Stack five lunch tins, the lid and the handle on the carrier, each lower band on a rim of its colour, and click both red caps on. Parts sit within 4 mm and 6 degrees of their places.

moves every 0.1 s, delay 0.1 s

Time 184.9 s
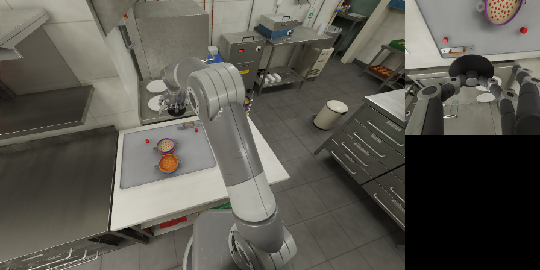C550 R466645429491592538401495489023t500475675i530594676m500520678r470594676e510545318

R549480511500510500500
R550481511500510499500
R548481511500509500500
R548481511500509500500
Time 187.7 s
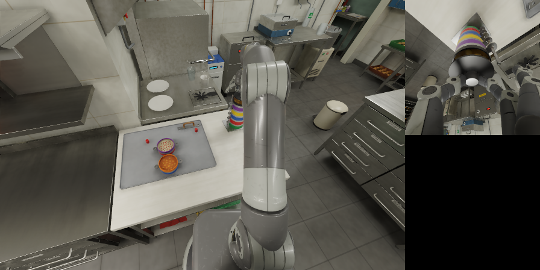C550 R562639450513592536411495545023t500475675i530594676m500520678r470594676e537551331

R500515499
R500510499
R500505499
hold
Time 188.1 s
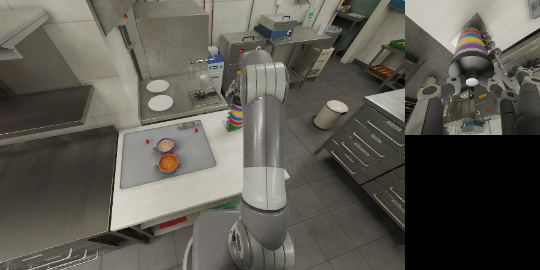C550 R563643450513592536411495545023t500475675i530594676m500521678r470594676e537551332

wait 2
Rt500515495m500477491
R500501501t500499500m500499500
Rt500498500m500501500
R500500500t500497500m500502500
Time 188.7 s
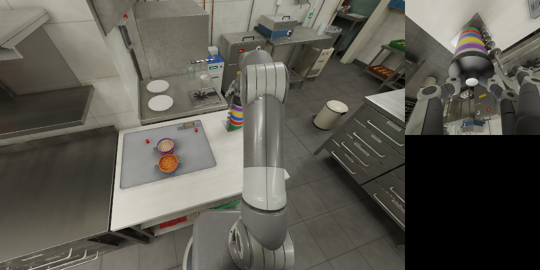C550 R563643450513592536411495545026t500473675i530594676m500522678r470594676e537551332

R500495499t500497500m500503500
R500487500t500495500i500509496m500506500r500509496
R500473500t500495501i500519490m500506500r500519490
R499463500t500498501i500520489r500520489
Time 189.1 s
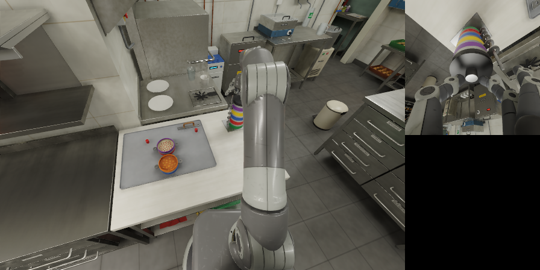C550 R563637450513592536411495545035t500469675i530602673m500527678r470602673e537550330

R495455499500501501500i500516489r500518488
R489455499499503502500i500512491r500513490
R473471498499506504500i500510492r500509492
R459490497499509506500i500507494r500506495
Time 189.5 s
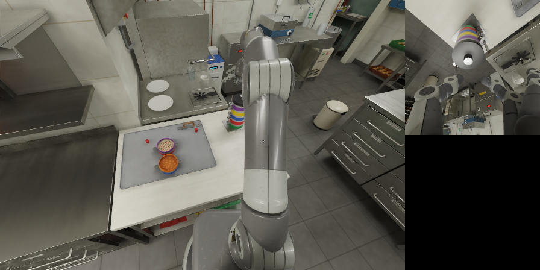C550 R556620450511593535413492549038t500468676i530621660m500529678r470621660e535547328

R452507496498510507500i500503497e478502499
R453517496499510507500r500502498
R455524496499510506500i500504496
R457526495499510506500
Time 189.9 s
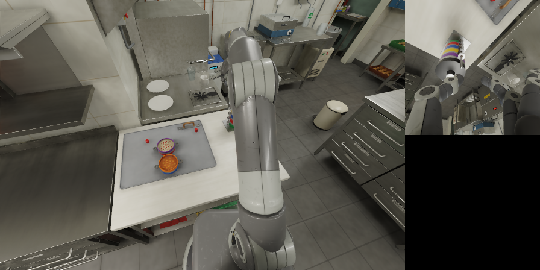C550 R535626448507594532424484563038t500468676i530621661m500529678r470624657e526548327

R458528495500510507500i500503497
R458530496500510507500i500503497
R459530496500509506500
R460531496500509506500i500503497
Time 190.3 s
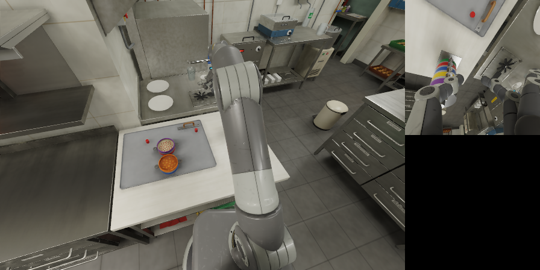C550 R516639446503595531436478574038t500468676i530620661m500529678r470624657e518551328

R461531496500509507500
R461531496500509507500
R461532496500509506500i500503497
R460533495500509506500
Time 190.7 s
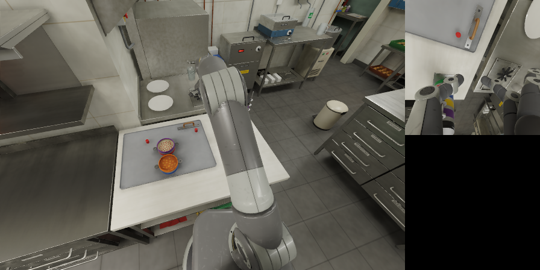C550 R499654444498595531450473582038t500468676i530619662m500529678r470624657e511556330

R461533496500509506500i500503497
R463532496501510506500i500507494
R465534496501510507500
R468535496500509507500e482518504
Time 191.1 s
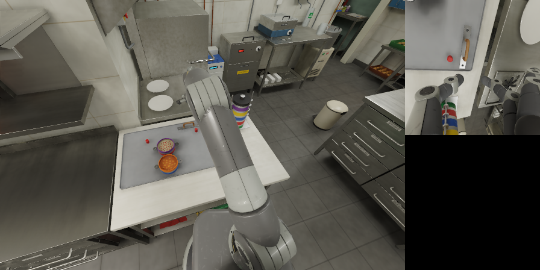C550 R482669442494595531466468589038t500468676i530621660m500529678r470624657e503562332

R478532498500507505500
R488527499501505503500
R496519499
R499512499
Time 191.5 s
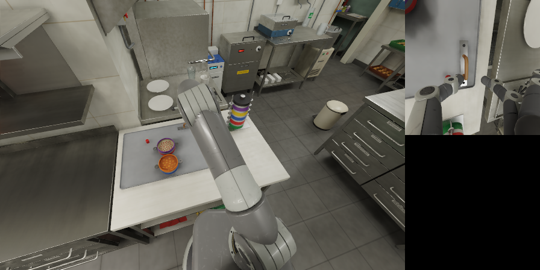C550 R475681441492594532476467591038t500468676i530625657m500529678r470624657e498569334

R500505500
R501502500
hold
hold
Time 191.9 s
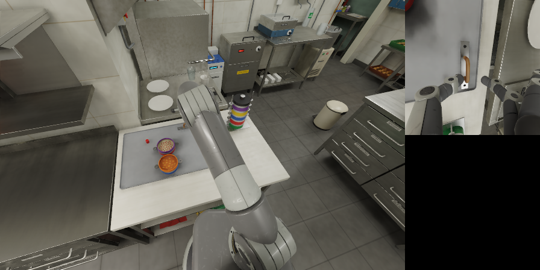C550 R475683441492594532475467591038t500468676i530625657m500529678r470624657e498569334

R500500500
hold
R500501500t500505500m500496500
R500505501t500506500m500495500
R500510501m500495500
R501518501t500506500m500495500
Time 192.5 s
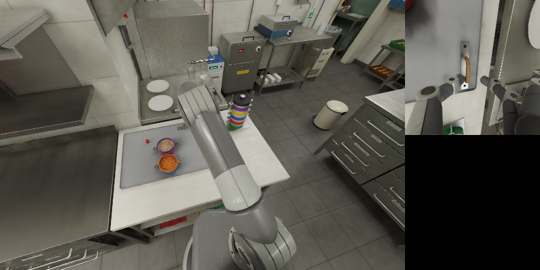C550 R475684441492594532475466591031t500472676i530625657m500526678r470624657e498571335

R501524501500499501500t500506500m500495500
R500520501t500506500m500495500
R500513500t500506500m500495500
R500506500t500506500m500495500
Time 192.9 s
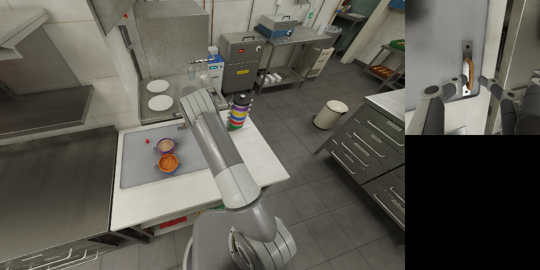C550 R475693442491594532475467591019t500478676i530625657m500521678r470624657e498575338

Rt500505500m500495500
Rt500506500m500495500
Rt500506500m500495500
R500499499t500505498m500492497r500500501
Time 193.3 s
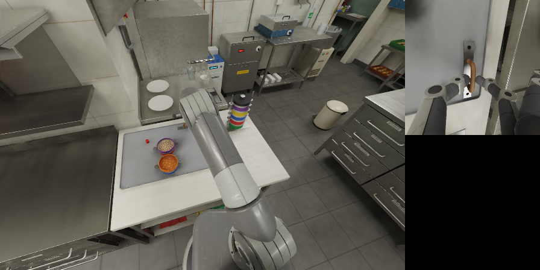C550 R475694442490594532475466591009t500484676i530625657m500516679r470624657e498575338

Rt500515492i500497503m500476488r500496504
Rt500525486i500493506m500461477r500493506
Rt500528484i500491508m500458473r500493506
Ri500492507m500458474r500492506
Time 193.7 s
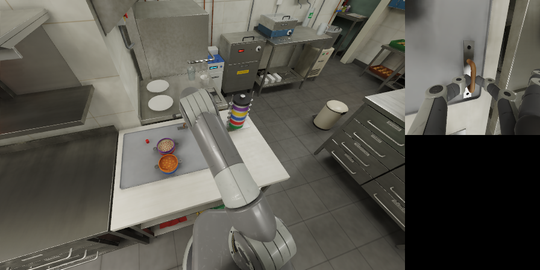C550 R475694442490594532475466591005t500486675i530621661m500514678r470620661e498575338

Ri500492506r500492506
Ri500492506r500492506
Ri500494504r500492505
Ri500494504r500492505
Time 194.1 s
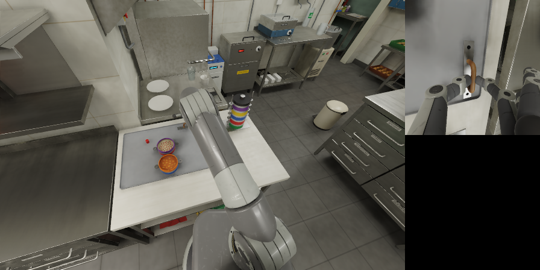C550 R475694442490594532475466591005t500486675i530611668m500514677r470612667e498575338

Ri500497502r500492505
Ri500496502r500492505
R500499500r500492504
R500493500
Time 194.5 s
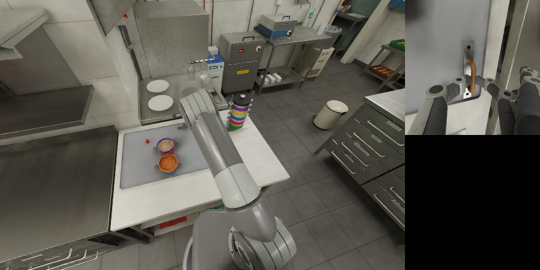C550 R475694442490594532475466591005t500486675i530606671m500514677r470602673e498575338

R500485500i500496502
R501471500i500495503r500496501
R502458500
R507450500
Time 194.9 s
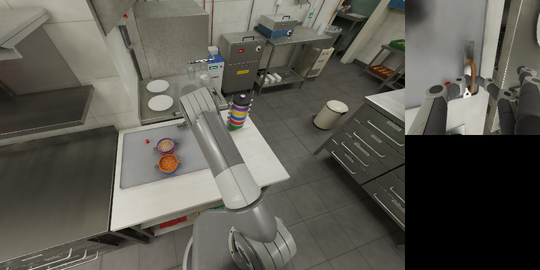C550 R475685442490594532475466591005t500486675i530601674m500514677r470596676e499569334

R514449501
R522451502
R527453503
R531455503
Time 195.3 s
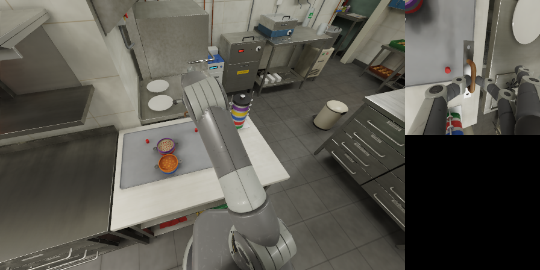C550 R483662442490594533475466591005t500486675i530599675m500514677r470594676e506558329

R531455503
R532455503
R531456503
R532456503e513490495
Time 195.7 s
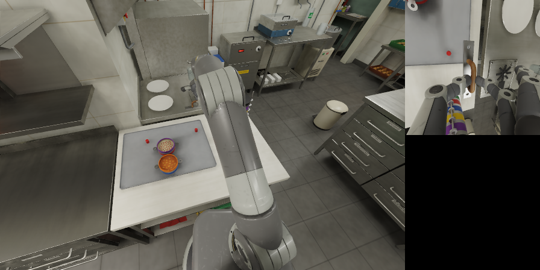C550 R497642444490594533475466591005t500486675i530599675m500514677r470594676e514550326

R533457504
R535460504500499500500
R541466504
R547475505
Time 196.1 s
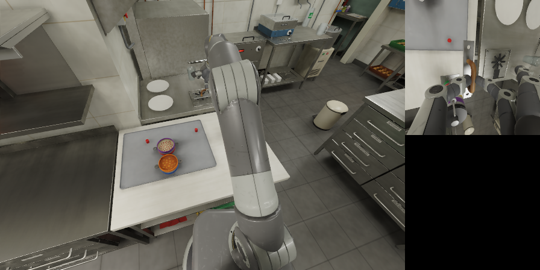C550 R512624445490594533474466590005t500486675i530599675m500514677r470594676e522547325

R551485505
R553495505
R553502505
R553505505
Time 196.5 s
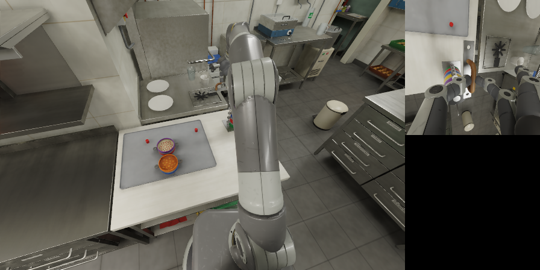C550 R535618448490594532474466590005t500486675i530599675m500514677r470594676e532548328

R553505505
R547504505
R540504504
R527503502
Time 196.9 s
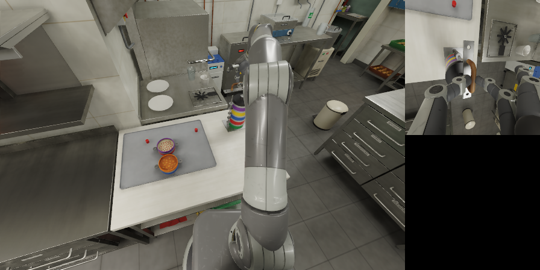C550 R557621450490594532474466590005t500486675i530599675m500514677r470594676e541552332

R515501501
R507500501
R503500500
R501500500
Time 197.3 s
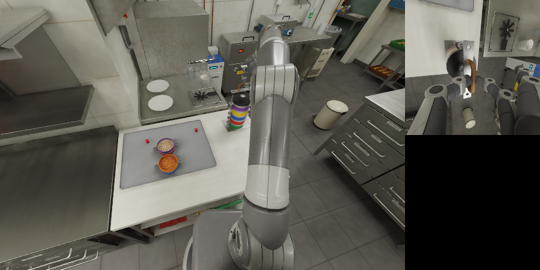C550 R563621451490594532474466590005t500486675i530599675m500514677r470594676e544553333

hold
hold
hold
R500504499500499500500
R500509498
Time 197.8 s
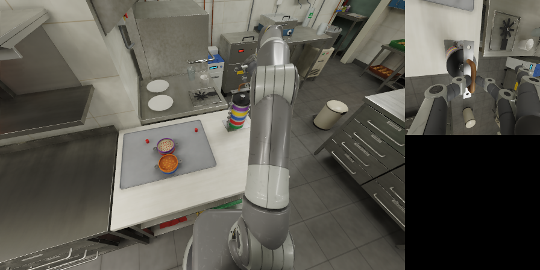C550 R563622451490594532474466590005t500486675i530599675m500514677r470594676e544553333

R500513498500499500500
R499514499
R500512500
R500511500
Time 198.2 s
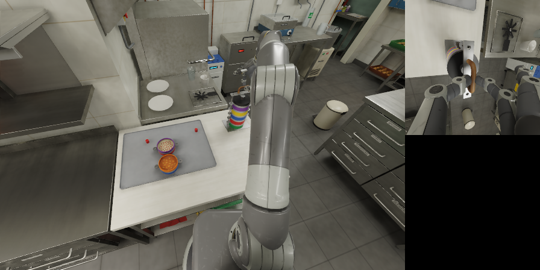C550 R563627450490594532473466590005t500486675i530599675m500514677r470594676e544553333

R500510499
R500508499e496501502
hold
R500501500
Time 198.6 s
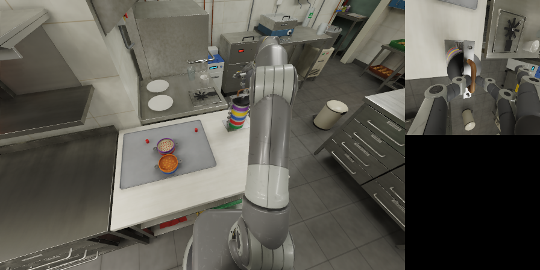C550 R563631450490594532473466590005t500487675i530599675m500514677r470594676e543553334

Rt500526486m500457473
hold
Rt500520491m500466482
Rt500507497m500488495
R500500500t500499500m500501500
Rt500498500m500502500
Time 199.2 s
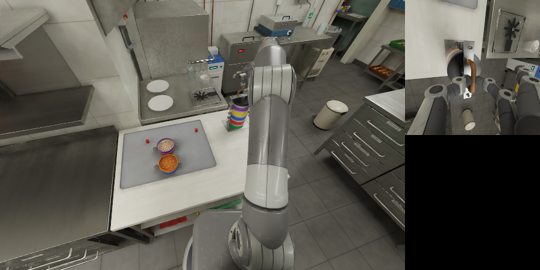C550 R563631450490594532473466590006t500486675i530599675m500515678r470594676e543553334

R500500500t500497500m500503500
R500494500t500496500m500503500
R499486500t500486500i500512492m500512500r500514493
R495474498500498499500t500485500i500518488m500512500r500517491
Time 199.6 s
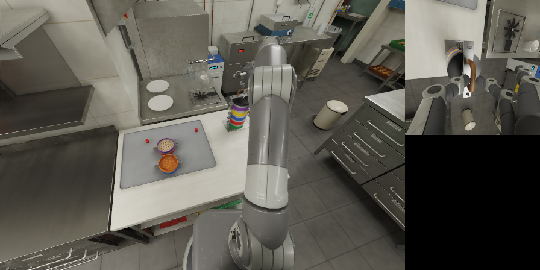C550 R563628450490594532473466590017t500480675i530601674m500520678r470596675e543553333

R486468496500496499500i500519487r500521488
R471480492501492498500i500515489r500515490
R457499488501488498500i500509493r500512491
R451511486500487497500i500506495r500509493
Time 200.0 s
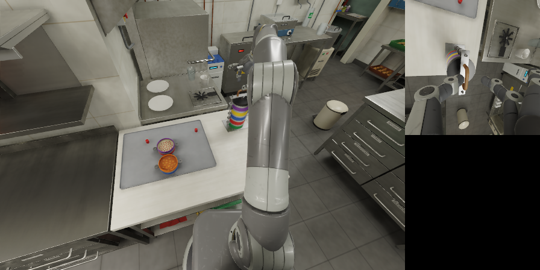C550 R551621447488594532461466585038t500468675i530621660m500530678r470618662e539548328

R451516486500487497500
R452519486501487497500r500504497
R453519487501487497500
R453519487501487497500
